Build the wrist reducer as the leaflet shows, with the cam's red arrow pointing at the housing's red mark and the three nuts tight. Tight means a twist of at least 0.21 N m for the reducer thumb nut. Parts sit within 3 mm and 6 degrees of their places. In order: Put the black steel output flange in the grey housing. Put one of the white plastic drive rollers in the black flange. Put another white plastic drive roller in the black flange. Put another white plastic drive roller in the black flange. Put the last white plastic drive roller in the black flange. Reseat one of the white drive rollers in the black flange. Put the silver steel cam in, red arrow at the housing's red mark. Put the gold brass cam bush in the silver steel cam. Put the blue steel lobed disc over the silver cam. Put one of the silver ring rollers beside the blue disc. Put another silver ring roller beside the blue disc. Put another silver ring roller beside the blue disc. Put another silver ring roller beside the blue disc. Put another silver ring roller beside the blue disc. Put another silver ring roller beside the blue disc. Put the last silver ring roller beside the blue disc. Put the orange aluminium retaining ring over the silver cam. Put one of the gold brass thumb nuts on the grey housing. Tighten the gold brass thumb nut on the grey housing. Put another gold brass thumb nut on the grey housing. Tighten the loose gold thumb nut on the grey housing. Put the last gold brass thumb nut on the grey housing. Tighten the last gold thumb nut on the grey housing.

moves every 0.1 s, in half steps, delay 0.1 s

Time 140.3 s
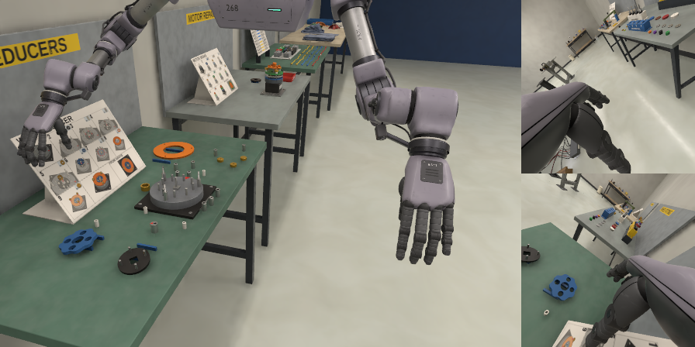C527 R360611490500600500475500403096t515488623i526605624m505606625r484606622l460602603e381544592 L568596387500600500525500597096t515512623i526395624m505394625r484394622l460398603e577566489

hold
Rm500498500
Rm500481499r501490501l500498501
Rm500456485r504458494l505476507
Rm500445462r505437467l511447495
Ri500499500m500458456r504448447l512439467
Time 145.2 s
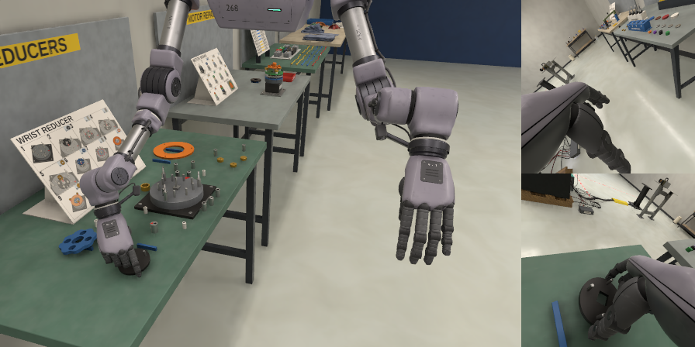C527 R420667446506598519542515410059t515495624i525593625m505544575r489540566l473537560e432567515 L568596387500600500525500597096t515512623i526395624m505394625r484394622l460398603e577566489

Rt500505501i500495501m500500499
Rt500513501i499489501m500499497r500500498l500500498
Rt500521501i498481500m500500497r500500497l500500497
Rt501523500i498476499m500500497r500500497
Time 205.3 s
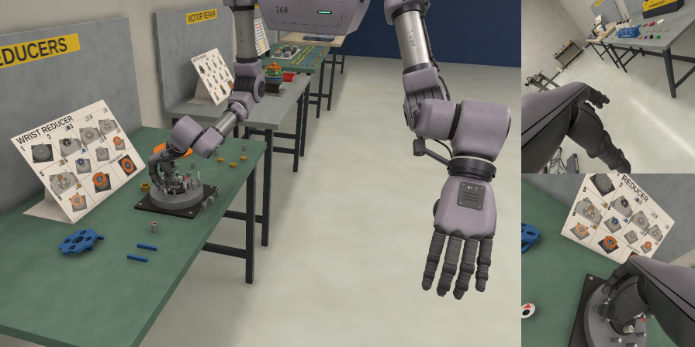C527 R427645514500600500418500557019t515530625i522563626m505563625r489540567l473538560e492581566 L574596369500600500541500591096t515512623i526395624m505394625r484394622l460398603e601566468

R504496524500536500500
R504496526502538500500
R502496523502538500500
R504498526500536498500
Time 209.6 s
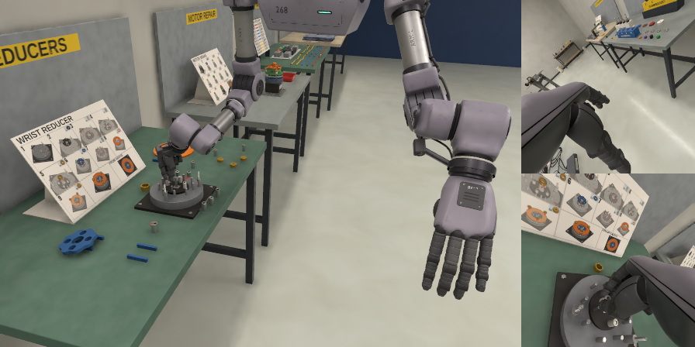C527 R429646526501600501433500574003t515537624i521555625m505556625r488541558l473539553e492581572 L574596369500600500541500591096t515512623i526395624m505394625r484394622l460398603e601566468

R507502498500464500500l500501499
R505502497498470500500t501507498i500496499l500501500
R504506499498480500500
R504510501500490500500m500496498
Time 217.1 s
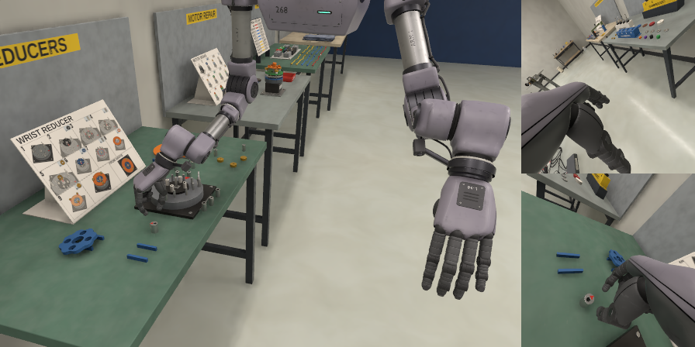C527 R423655488499600501417500445017t515524624i522568626m505544574r489540566l473538559e486582566 L574596369500600500541500591096t515512623i526395624m505394625r484394622l460398603e601566468

R500512498
hold
R500500500
hold
R500504498
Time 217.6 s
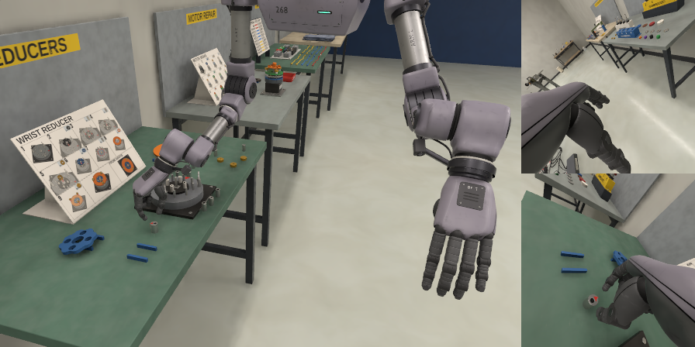C527 R423656488500600500418500443017t515524624i522569626m505544575r489541566l473538559e485582566 L574596369500600500541500591096t515512623i526395624m505394625r484394622l460398603e601566468

R504516491
R508528485
R507534489
R502530499
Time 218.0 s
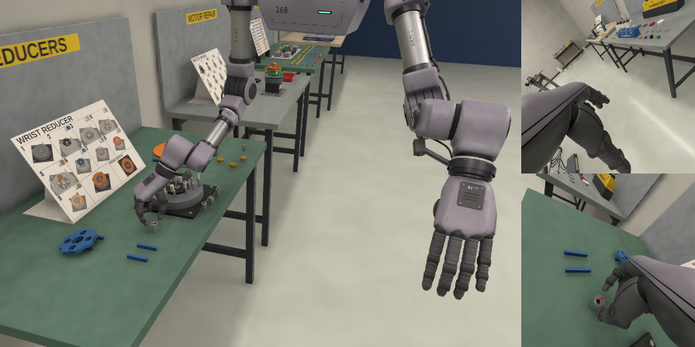C527 R425662486500600500417500444017t515524624i522569626m505544575r489541566l473538559e485582562 L574596369500600500541500591096t515512623i526395624m505394625r484394622l460398603e601566468

R500516500
hold
R500500500
hold
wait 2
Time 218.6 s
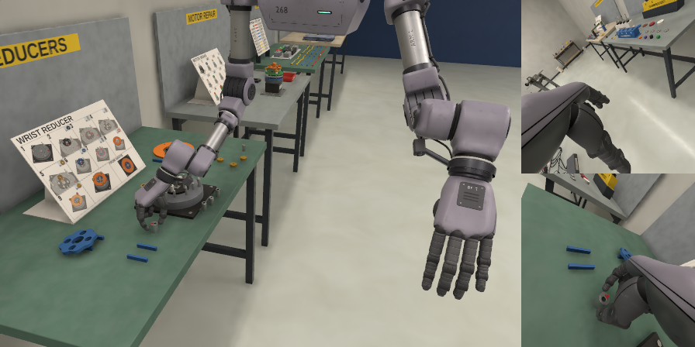C527 R424664486500600500417500444017t515524624i522569626m505544575r489541566l473538559e484582562 L574596369500600500541500591096t515512623i526395624m505394625r484394622l460398603e601566468

Rt500503500i500496500
Rt500504500i500495500
Rt500504500i500495500
Rt500504500i500495500
Rt500503500i500495500
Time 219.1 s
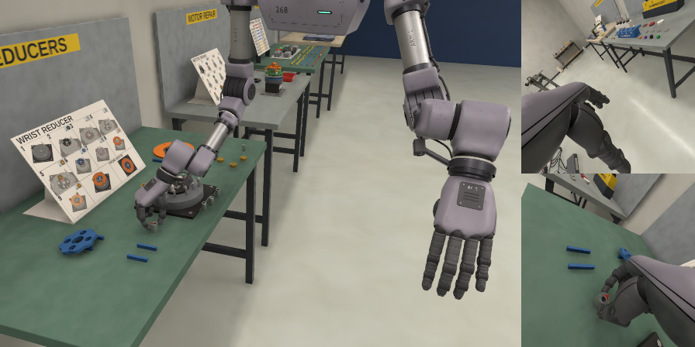C527 R424664486500600500417500444011t515528624i522563626m505544575r489541566l473538559e484582562 L574596369500600500541500591096t515512623i526395624m505394625r484394622l460398603e601566468

Rt500501500i500495500
Rt500502500i500497499m500500499r500500499
Rt501507498i500493497m500500497r500500498l500500498
Rt501512497i499490496r500500497
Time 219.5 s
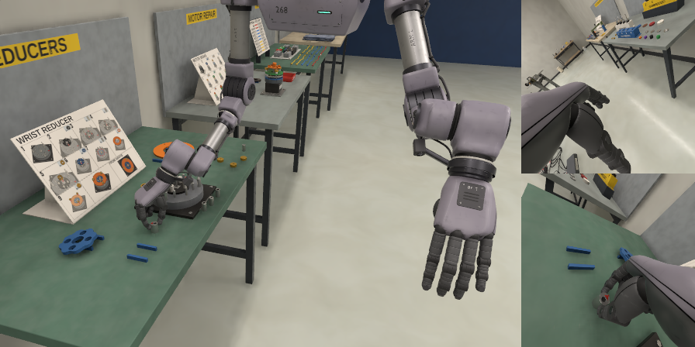C527 R424664486500600500417500444009t515528624i522561626m505544573r489541565l473538559e484582562 L574596369500600500541500591096t515512623i526395624m505394625r484394622l460398603e601566468

Rm500500497r500500497l500500497
R501484502500504498500t501511497i499489496m500500497r500500497
R500456506500508498500t502511497m500500497r500500497l500500498
R502440515500516500500t503511497m500500497r500500497l500500498
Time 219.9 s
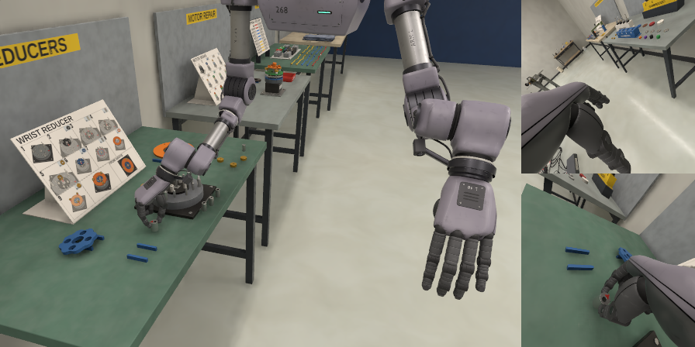C527 R425660486501600500416500446008t514530624i522561625m505544570r489541562l473538556e486582564 L574596369500600500541500591096t515512623i526395624m505394625r484394622l460398603e601566468

R504440526502528500500
R506446532502536500500m500500497r500501497l500500498
R506456532500538500500
R506464532500538500500m500500497r500501497l500501498
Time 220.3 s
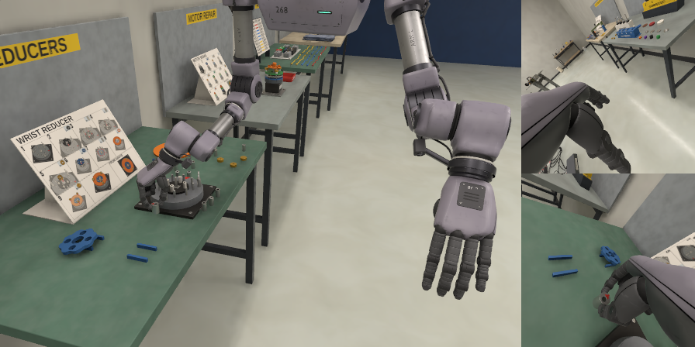C527 R426648493500600500405500468008t514530624i522561625m505544566r488541558l473538554e492581568 L574596369500600500541500591096t515512623i526395624m505394625r484394622l460398603e601566468

R506468532502538500500
R506470532502540500500m500500497r500501498l500501498
R506476532502538500500
R506478534502538500500
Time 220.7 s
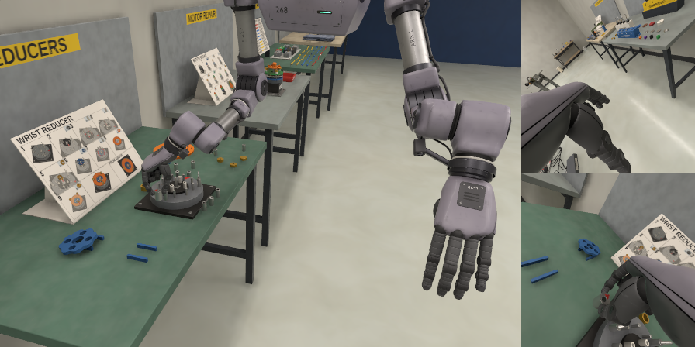C527 R427641500500600500400500496008t514530624i522561625m505544563r488542556l473539552e496581569 L574596369500600500541500591096t515512623i526395624m505394625r484394622l460398603e601566468

R506478534500538500500m500501499l500501499
R506480532500538500500
R506480532502538500500
R506484532502538500500
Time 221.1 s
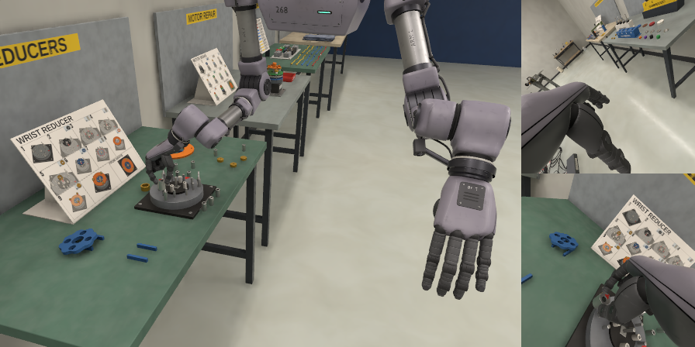C527 R429637508500600500403500525008t514530624i522561625m505545562r488543556l472540551e498580569 L574596369500600500541500591096t515512623i526395624m505394625r484394622l460398603e601566468

R504486532500538500500
R506486534500538500500
R506486532502538500500
R506488532502538499500
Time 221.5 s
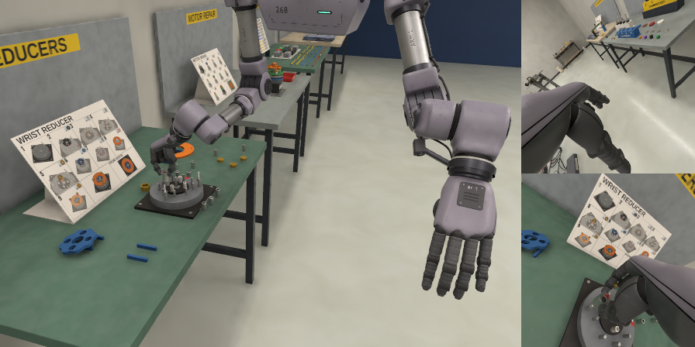C527 R430634514500600500413500548008t514530624i522561625m505545562r488543556l472540551e498580570 L574596369500600500541500591096t515512623i526395624m505394625r484394622l460398603e601566468

R504490532500536498500
R504492534500538500500
R506494534502538500500
R506496532502536500500
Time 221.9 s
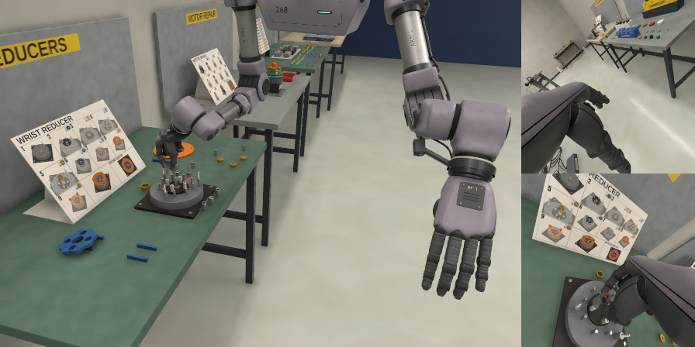C527 R431632523500600500432500574008t514530624i522561625m505545562r488543556l472540551e496581570 L574596369500600500541500591096t515512623i526395624m505394625r484394622l460398603e601566468

R506498532500538498500
R504502532500538498500
R504506532502538500500
R506516532502536500500
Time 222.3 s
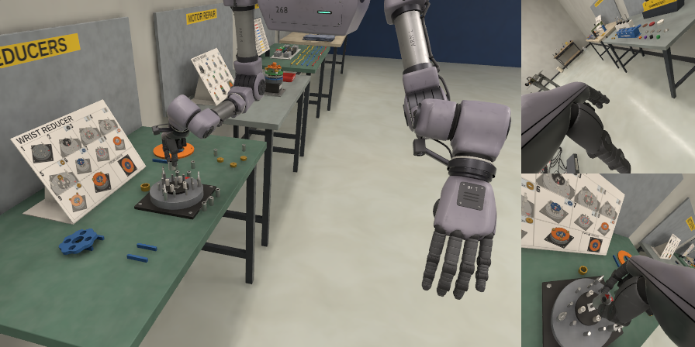C527 R432632530500600500456500590008t514530624i522561625m505545562r488543556l472540551e492581572 L574596369500600500541500591096t515512623i526395624m505394625r484394622l460398603e601566468

R507528531500532498500
R502534523500524498500t504511497l500501500
R501534511500512500500
R501524502500504500500
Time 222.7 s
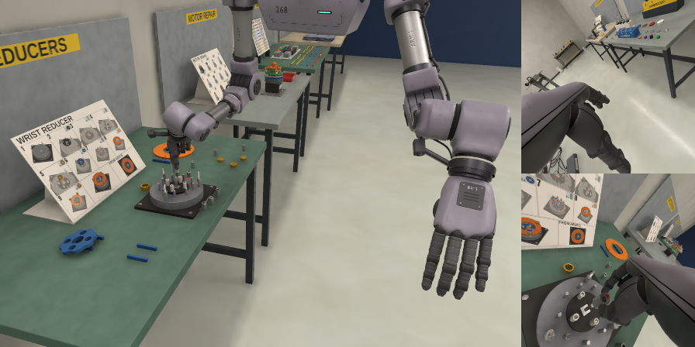C527 R433638535500600500473500596008t515530624i522561625m505545562r488543556l472540551e489581574 L574596369500600500541500591096t515512623i526395624m505394625r484394622l460398603e601566468

R500510500
hold
hold
R500500500500502500500
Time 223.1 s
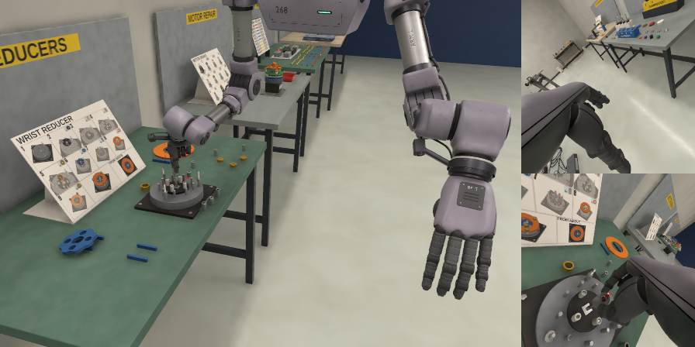C527 R433641535500600500473500596008t516530624i522561625m505545562r488543556l472541551e488581574 L574596369500600500541500591096t515512623i526395624m505394625r484394622l460398603e601566468

R501504502500504500500
R501506502498506500500
R500504500498506500500
hold
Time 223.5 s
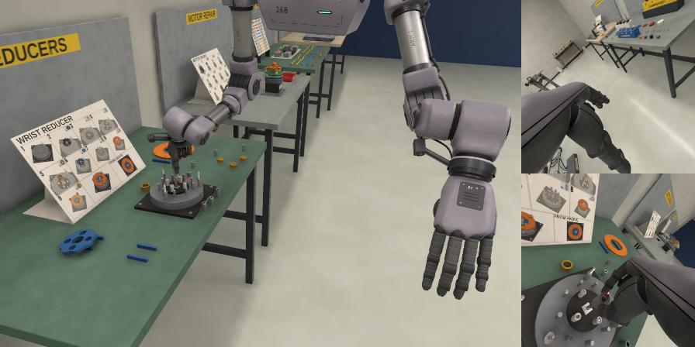C527 R434642535500600500477500597008t516530624i522561625m505545562r488543556l472541551e488581574 L574596369500600500541500591096t515512623i526395624m505394625r484394622l460398603e601566468

hold
hold
R500500502500498500500
R501502502
R502506500
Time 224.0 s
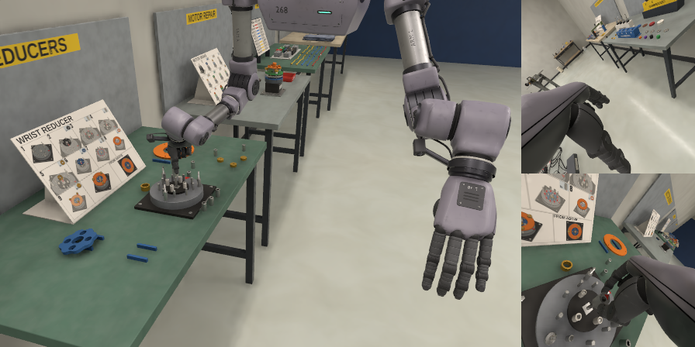C527 R433642535500600500477500597008t516530624i522561625m505545562r488543556l472541551e488581574 L574596369500600500541500591096t515512623i526395624m505394625r484394622l460398603e601566468

R500510500
R500512500
R500512502
R500508500t501511497i499490497
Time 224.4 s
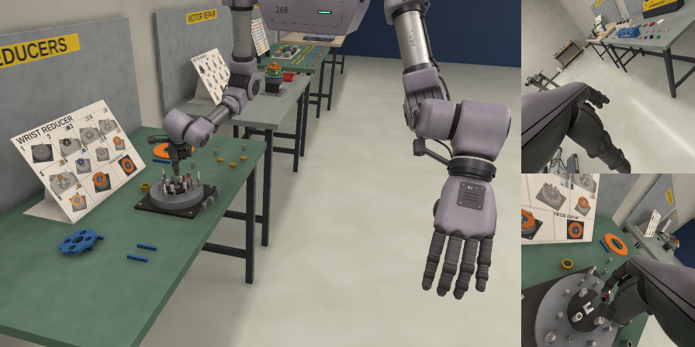C527 R434644535501600500476500597008t516530624i522561625m505545562r488543556l472541551e488581574 L574596369500600500541500591096t515512623i526395624m505394625r484394622l460398603e601566468

hold
hold
R500510500
R500522500502502500500
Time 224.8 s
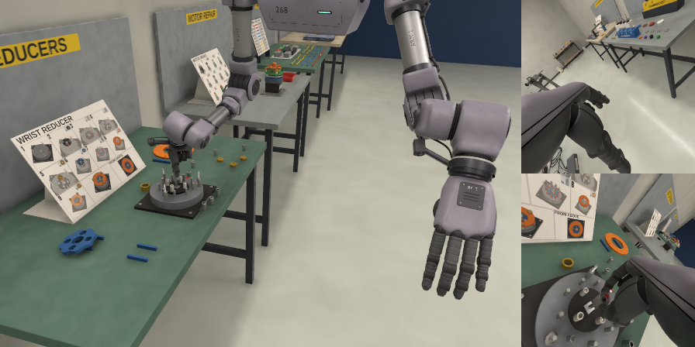C527 R434645535500600500476500597008t515530624i522561626m505545562r488543556l472541551e487581574 L574596369500600500541500591096t515512623i526395624m505394625r484394622l460398603e601566468

R500526500
R500524500
R500522500
R500516500
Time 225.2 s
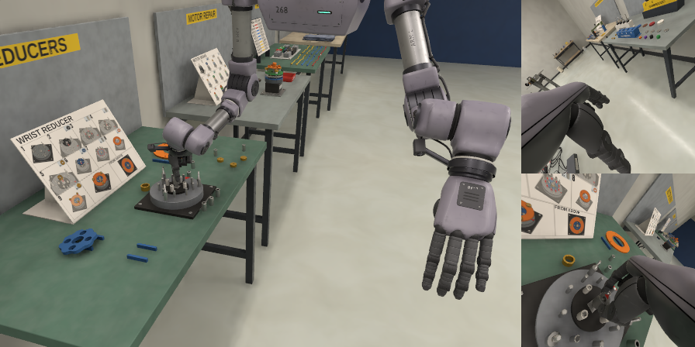C527 R434651535500600501477500597008t514530624i522561626m505545562r488543556l472541551e487581572 L574596369500600500541500591096t515512623i526395624m505394625r484394622l460398603e601566468

R500508502
hold
hold
R502502500t502508498i499492497
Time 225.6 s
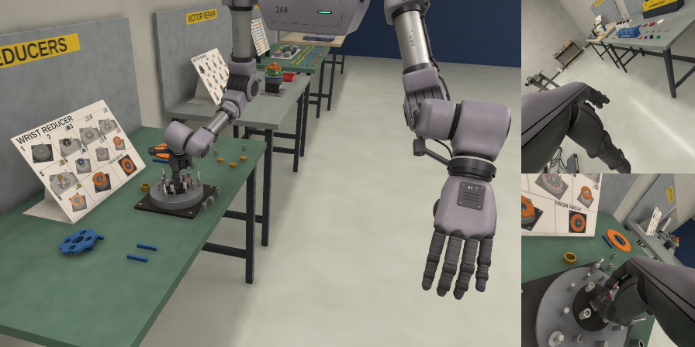C527 R434652535500600501477500597009t514529624i522561625m505545562r488543556l472541551e487581572 L574596369500600500541500591096t515512623i526395624m505394625r484394622l460398603e601566468

Rt501503499i500497499
Rt500499500i500501500
hold
Rt500499500i500501500
Ri500501500
Rt500497500i500503500
Rt500495500i500506500m500499503r500499503l500499502
Rm500498507r500498506l501498505
Rt500499500m500499508r500497507l501497505
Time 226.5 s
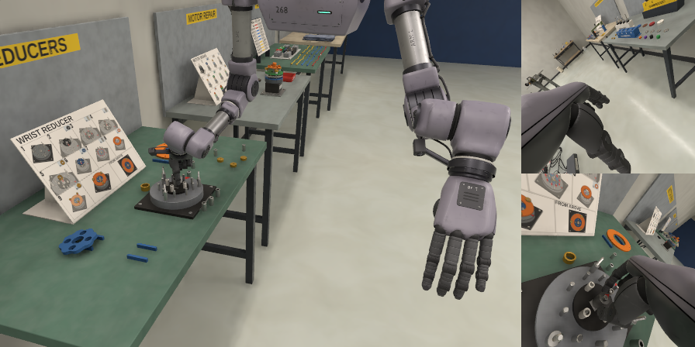C527 R434652535500600501477500597016t514525624i522567626m505544564r488542557l472540552e487581571 L574596369500600500541500591096t515512623i526395624m505394625r484394622l460398603e601566468

R498496500t501501500m500499507r500499506l500498506
R496478499m500500505r500500504
R488462497m500500504r500500503l500500503
R458466494500504500500
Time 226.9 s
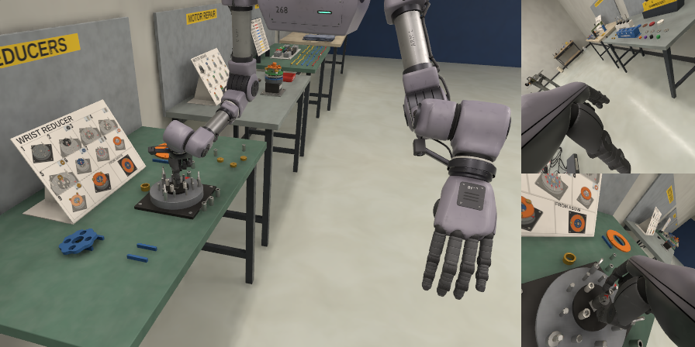C527 R433649535500600500477500597016t515525624i522569626m505543572r489540564l473537558e486581572 L574596369500600500541500591096t515512623i526395624m505394625r484394622l460398603e601566468

R427482494500508500500
R412498507500510500500
R414514524500512500500
R425528543500512500500
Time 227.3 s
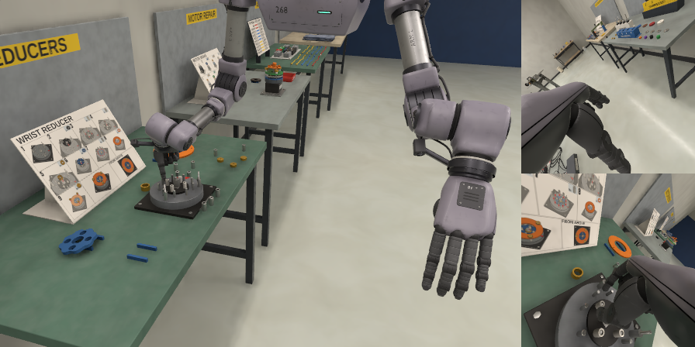C527 R420646535500600500482500598016t515525624i522569626m505543574r489540566l473538559e474581571 L574596369500600500541500591096t515512623i526395624m505394625r484394622l460398603e601566468

R437534554500510500500
R455538555500508500500
R468540546
R485536527500502502500
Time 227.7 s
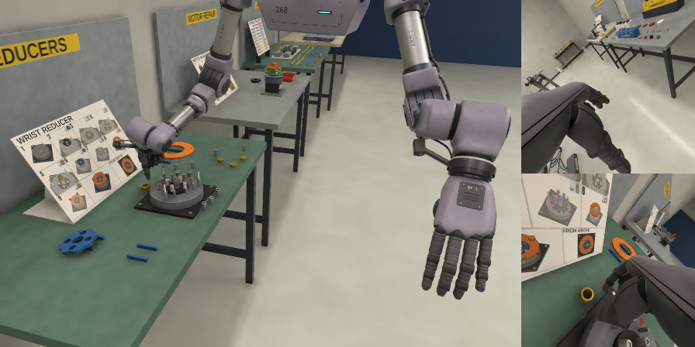C527 R405654546501600500490500600016t515525624i522569626m505543574r489540566l473538559e461577575 L574596369500600500541500591096t515512623i526395624m505394625r484394622l460398603e601566468

R498526508
R502514499500500500500
R500504498
hold
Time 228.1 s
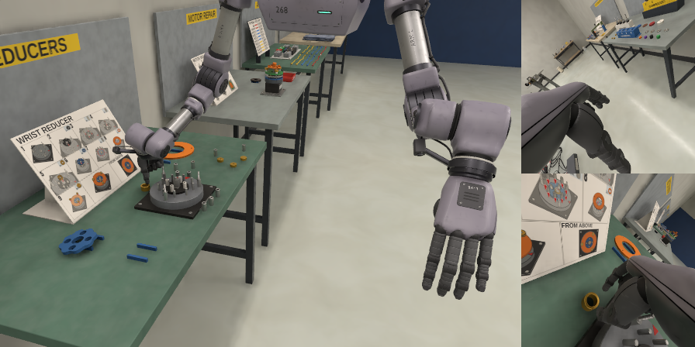C527 R404659548500600500491500600016t515525624i522569626m505543574r489540566l473538559e461578574 L574596369500600500541500591096t515512623i526395624m505394625r484394622l460398603e601566468

hold
R500500500t500497500i500502500
Rt500495500i500505500
hold
hold
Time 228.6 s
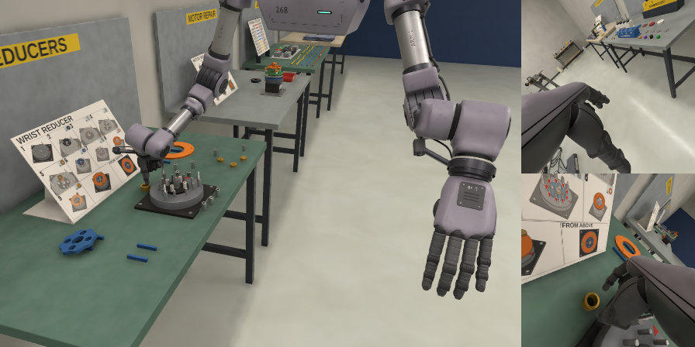C527 R404659549500600500491500600020t515522624i523571626m505543574r489540566l473538559e461578574 L574596369500600500541500591096t515512623i526395624m505394625r484394622l460398603e601566468

R498502500
R490516500
R484528498
R488534497
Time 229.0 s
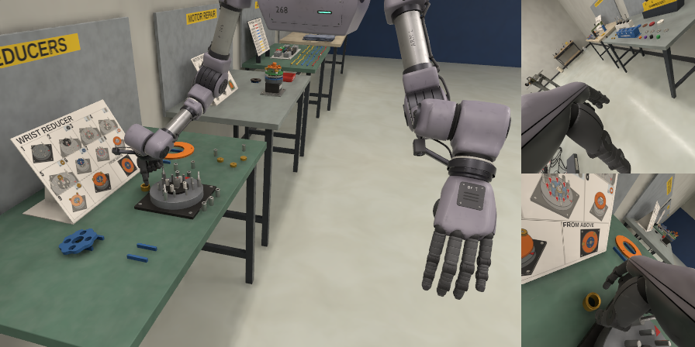C527 R403661549500600500491500600024t515520624i523574626m505543574r489540566l473538559e460578573 L574596369500600500541500591096t515512623i526395624m505394625r484394622l460398603e601566468

R496530499
R500520500
hold
hold
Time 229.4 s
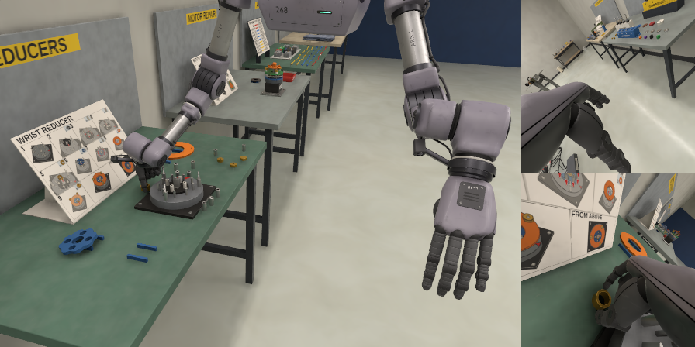C527 R402667548500600500491500600024t515520624i523574626m505543574r489540566l473538559e459578567 L574596369500600500541500591096t515512623i526395624m505394625r484394622l460398603e601566468

hold
Rt500501500i500498500
Rt500505500i499495500
hold
Ri500495500
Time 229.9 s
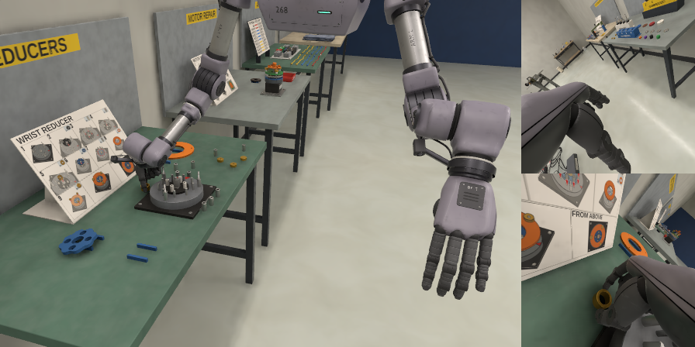C527 R402667548500600500491500600020t515522624i523571626m505543574r489540566l473538559e459578567 L574596369500600500541500591096t515512623i526395624m505394625r484394622l460398603e601566468

Rt500503500i499495500
Rt500499500i500499500
Rt501503500i500496499m500500499
Rt501508498i500492497m500500497r500500498l500500498
R500496500t501511498i499489497r500500497
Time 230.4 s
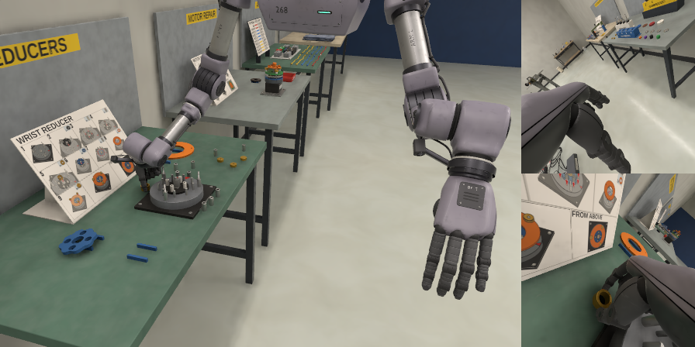C527 R402667548500600500491500600016t515524624i522567625m505543573r489540565l473538559e459578567 L574596369500600500541500591096t515512623i526395624m505394625r484394622l460398603e601566468

R500472500m500500497l500500497
R502444499t501511498m500500497r500500497
R509416496500498500500i499490497m500500497r500500497l500500498
R523402489500494500500m500500497l500500498
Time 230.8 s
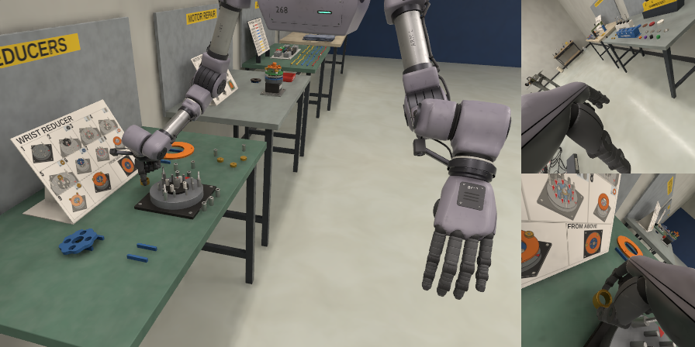C527 R403656548500600500490500600015t514525624i522566625m505543569r489540561l473538556e459577575 L574596369500600500541500591096t515512623i526395624m505394625r484394622l460398603e601566468

R544406482500490500500m500500497r500500497l500500498
R564422475500486498500
R585450465500480498500m500500497r500501497l500501498
R595482460500478500500
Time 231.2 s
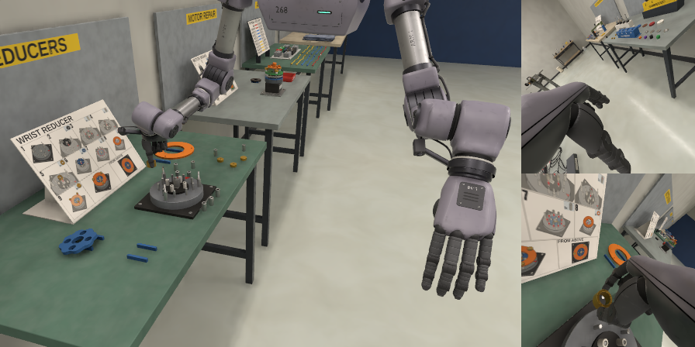C527 R415639543500600500479500598015t514525624i522566625m505543566r489540558l473538554e470578582 L574596369500600500541500591096t515512623i526395624m505394625r484394622l460398603e601566468

R595512460500478500500
R583530465500480500500m500501498r500501499l500501498
R555536477500486498500
R528532488
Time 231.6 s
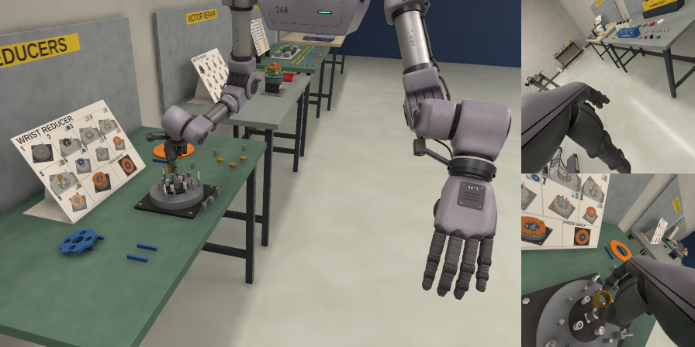C527 R432643536500600500467500594015t514525624i522566625m505544564r488541557l473539552e486581577 L575596369500600500541500591096t515512623i526395624m505394625r484394622l460398603e601566468

R507518496500498500500m500501499r500502499l500501499
hold
R502500500
hold
hold
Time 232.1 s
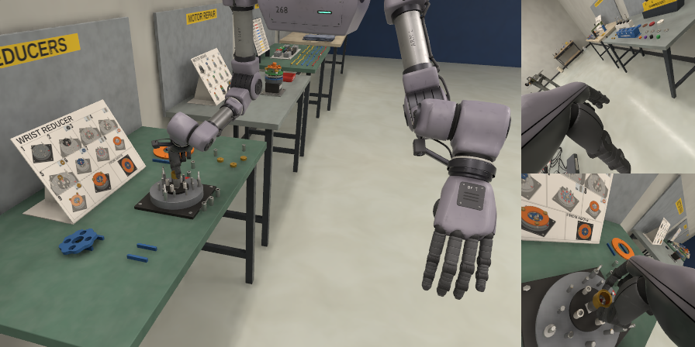C527 R434646535500600500465500594016t514525624i522566625m505545562r488543556l472540550e490581575 L574596369500600500541500591096t515512623i526395624m505394625r484394622l460398603e601566468

R500502500498500501500
R500504500496500501500
R500508500
R498512500
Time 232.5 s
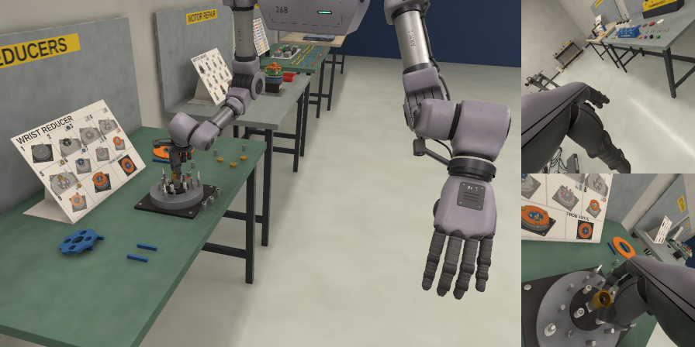C527 R434647535500600498465501594016t514525624i522566625m505545562r488543556l472540550e490581575 L574596369500600500541500591096t515512623i526395624m505394625r484394622l460398603e601566468

R498518500t503511497
R500522500
R500524500
R500524498
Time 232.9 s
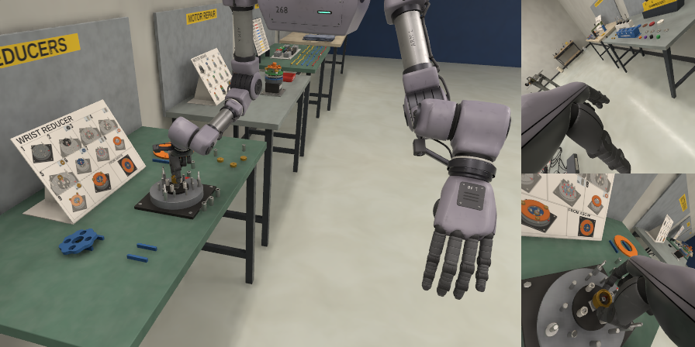C527 R433651535500600498465501594016t515525624i522566625m505545562r488543556l472540550e490581574 L574596369500600500541500591096t515512623i526395624m505394625r484394622l460398603e601566468

R500520500
R500516500
hold
R500502500
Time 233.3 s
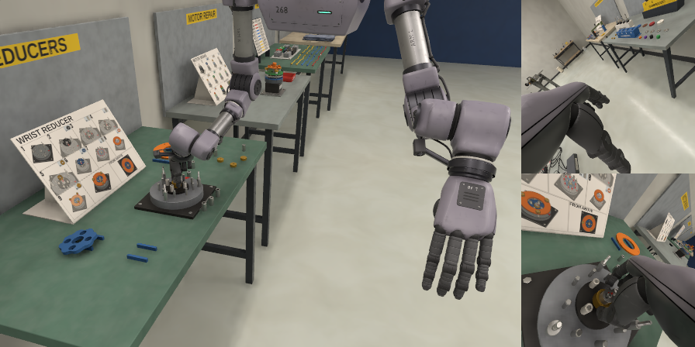C527 R433655535500600498465501594016t515525624i522566625m505545562r488543556l472540550e489581573 L574596369500600500541500591096t515512623i526395624m505394625r484394622l460398603e601566468

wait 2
Rt501508498i500492498
Rt500503500i500497500
Rt500499500i500501500
hold
Rt500499500i500501500
Ri500501500
Rt500498500i500503500
hold
Rm500500501
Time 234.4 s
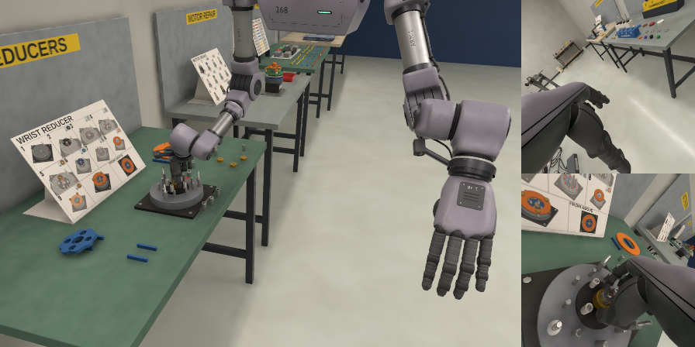C527 R433655535500600498465501594021t515522624i523571625m505545562r488543556l472540550e489581573 L574596369500600500541500591096t515512623i526395624m505394625r484394622l460398603e601566468

Rt500499500i500501500m500499505r500498504l500499504
R500496500t500499500i500501500m500499506r500499505l501498506
R500478500i500501500m500500506r500499505l501498506
R500458500i500501500m500500506r500499506l500499505
R500442500m500499505
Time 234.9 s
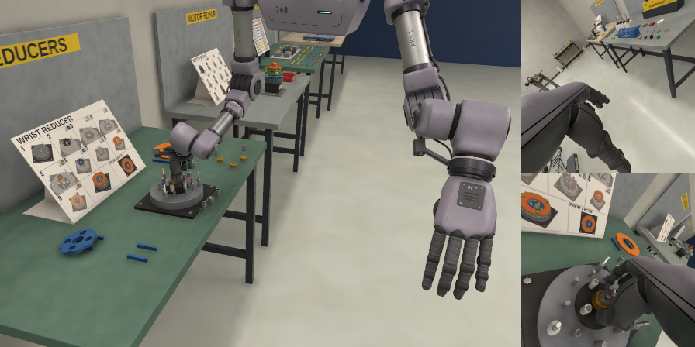C527 R433653535500600498465501594022t515521624i523572625m505544568r488542560l473538556e489581574 L574596369500600500541500591096t515512623i526395624m505394625r484394622l460398603e601566468

R500436500m500499504r500499504l500500502
R500450500r500499502
R500468500
R500484500
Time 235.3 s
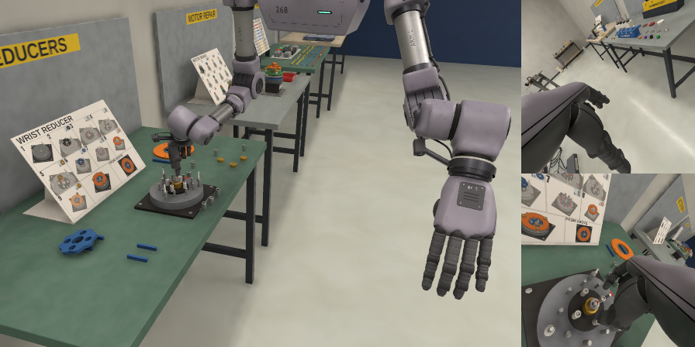C527 R434641535500600498465502594022t515521624i523572625m505543574r489540565l473538559e491580576 L574596369500600500541500591096t515512623i526395624m505394625r484394622l460398603e601566468

hold
hold
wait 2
B501499500
B508496500
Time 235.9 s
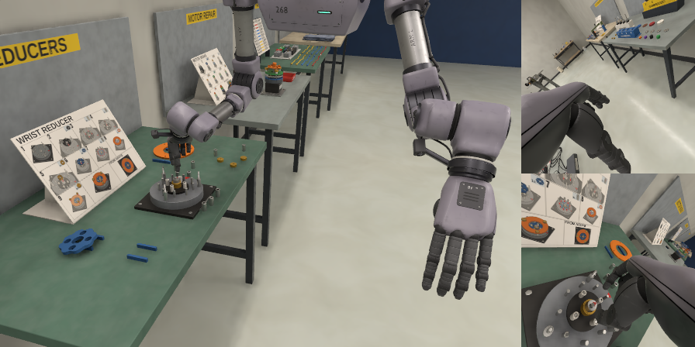C527 R434639535500600498465501594022t515521624i523572625m505543574r489540566l473538559e491580576 L574596369500600500541500591096t515512623i526395624m505394625r484394622l460398603e601566468

B521491500
B535485500
B545480500
B550478501
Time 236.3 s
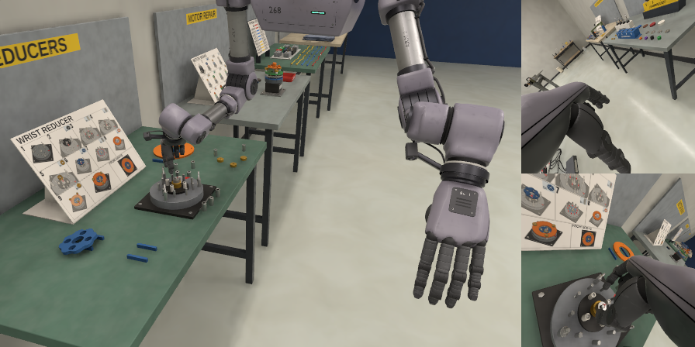C527 R425639527500600498465502594022t515521624i523572625m505543574r489540566l473538559e480580567 L566596362500600500541500591096t515512623i526395624m505394625r484394622l460398603e590566459

B549479501
B542482500
B531486500
B515493500
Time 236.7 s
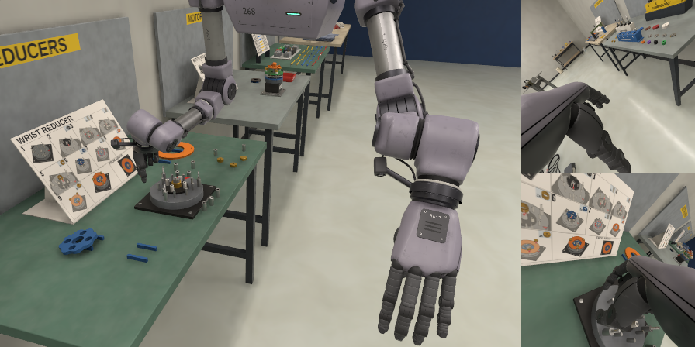C527 R410639513500600498465502594022t515521624i523572625m505543574r489540566l473538559e467580555 L551596348500600500541500591096t515512623i526395624m505394625r484394622l460398603e577566447

hold
hold
hold
hold
